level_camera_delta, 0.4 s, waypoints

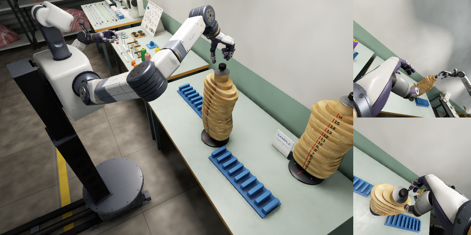R 164 460 844, 0 100 0, 91 0 41, 46, tips 15 16 125, 24 77 125, 6 77 125, -10 40 66, -21 39 60. L -428 523 1280, 65 -1 -76, -76 8 -65, 44, tips 15 -17 125, 23 -76 126, 6 -77 125, -10 -40 66, -21 -39 59. Base. Camera 998, -4 69 72, 100 6 0

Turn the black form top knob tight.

R399504369500500500501t500500500r500500499l500500500 L500500499500500500501t500500500i500500500m500500500r500500500l501500499 B500500500
